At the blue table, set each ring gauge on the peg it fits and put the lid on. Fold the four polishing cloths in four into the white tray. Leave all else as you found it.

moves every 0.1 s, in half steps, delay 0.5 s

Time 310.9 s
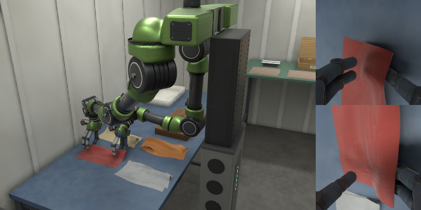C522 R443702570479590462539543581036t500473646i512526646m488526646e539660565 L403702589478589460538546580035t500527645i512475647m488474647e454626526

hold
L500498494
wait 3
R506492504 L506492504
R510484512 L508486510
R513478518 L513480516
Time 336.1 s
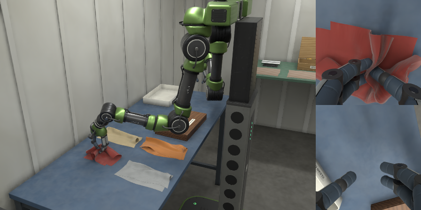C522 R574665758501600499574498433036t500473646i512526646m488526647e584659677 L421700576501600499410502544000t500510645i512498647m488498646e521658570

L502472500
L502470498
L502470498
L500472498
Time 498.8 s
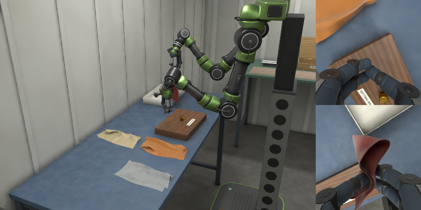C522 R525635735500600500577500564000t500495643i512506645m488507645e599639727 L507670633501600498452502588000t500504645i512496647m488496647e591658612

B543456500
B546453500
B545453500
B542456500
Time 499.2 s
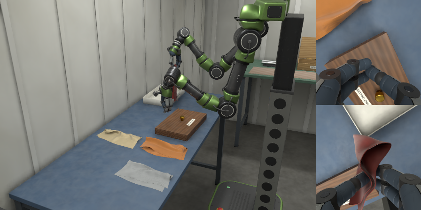C522 R525634738499600501577500564000t500495643i512506645m488506645e596639734 L507670636500600500452501588000t500504645i512496647m488496647e588658618

B537461500
B531468500
B523476500
B514485500
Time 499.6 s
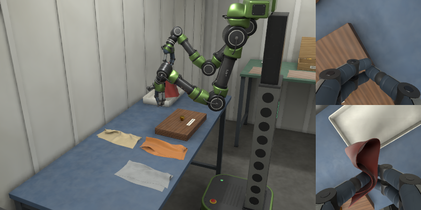C522 R514636765500600500577500564000t500495643i512506645m488506645e588639757 L497670663501600498452502588000t500504645i512496647m488496647e579658641

hold
hold
hold
hold
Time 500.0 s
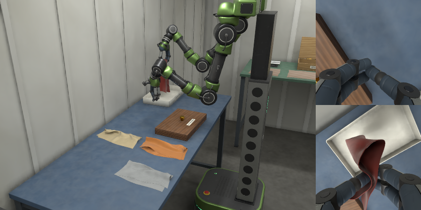C522 R508635786500600500577500564000t500495643i512506645m488506645e580639779 L490670684501600498452502588000t500504645i512496647m488496647e572658663

hold
hold
hold
hold
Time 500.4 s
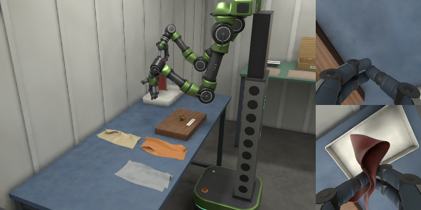C522 R506635791500600500577500564000t500495643i512506645m488506645e579639783 L488670689501600498452502588000t500504645i512496647m488496647e571658668

hold
hold
hold
hold
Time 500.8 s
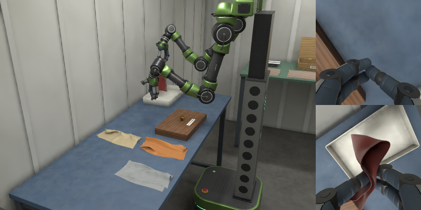C522 R506635790500600500577500564000t500495643i512506645m488506645e579639783 L488670688501600499452502588000t500504645i512496647m488496647e570658668

hold
hold
hold
R510514506500494500500
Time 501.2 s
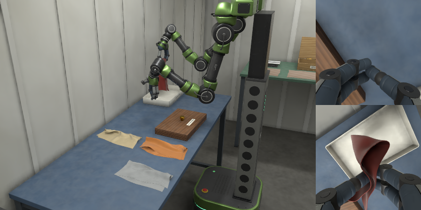C522 R506635790500600500577500564000t500495643i512506645m488506645e579639784 L488670688501600499452502588000t500504645i512496647m488496647e570658668

R514530514500488500500
R519544521500484500500
R519546523500482500500
R517544521500482500500
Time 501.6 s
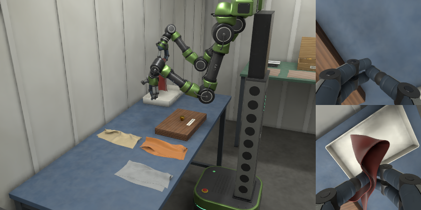C522 R506635790500600500577500564000t500495643i512506645m488506645e579639783 L488670688501600499452502588000t500504645i512496647m488496647e570658668

R515542516500482500500
R510538508500484500500
R508536500500486500500
R502530492500486500500
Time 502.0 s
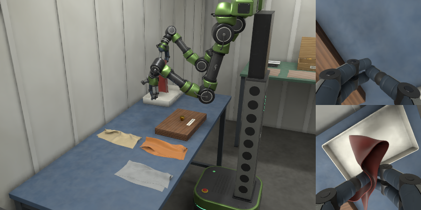C522 R508639792500600500573500568000t500496643i512506645m488506645e581641784 L488670688501600499452502588000t500504645i512496647m488496647e570658668

R498526486500488500500
R493524480500488500500
R493522478500488500500
R493522474500488500500
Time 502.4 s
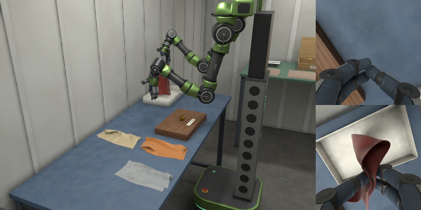C522 R510647795500600500566500576000t500496643i512506645m488506645e585644785 L488670688501600499452502588000t500504645i512496647m488496647e570658668

R491520474500488500500
R491520472500488502500
R489520472500490502500
R489520470500490500500
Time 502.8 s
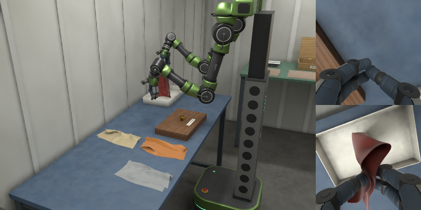C522 R509652793500600500560500580000t500496643i512506645m488507645e587645784 L488670688501600499452502588000t500504645i512496647m488496647e570658668

R489520470500490500500
R489520470500488500500
R491520470498490502500
R491522470498492500500
